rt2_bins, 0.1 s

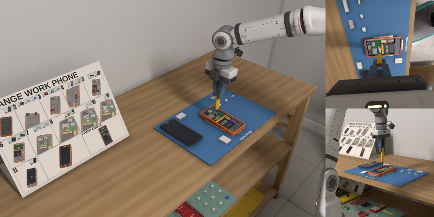R 594 -25 142, 0 0 -100, -95 31 0, 13. Camera 306 948 775, 39 -72 -58, -88 -47 0

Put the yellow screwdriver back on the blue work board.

0 128 128 130 129 128 131 240
